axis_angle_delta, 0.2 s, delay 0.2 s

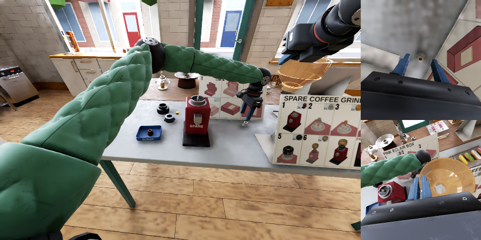R 627 -217 399, 80 3 -60, 3 -100 0, 7. L 786 -221 88, -1 0 -100, 96 27 -1, 56. Camera 148 14 478, 78 18 -60, 22 -98 -1

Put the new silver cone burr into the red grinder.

right position: -0.1 0.1 0.1; rotation: -0.76 -0.57 0.31 0.1; gripper: 0.0
left position: 0.7 -1.7 -1.4; rotation: 0.17 -0.60 -0.78 1.0
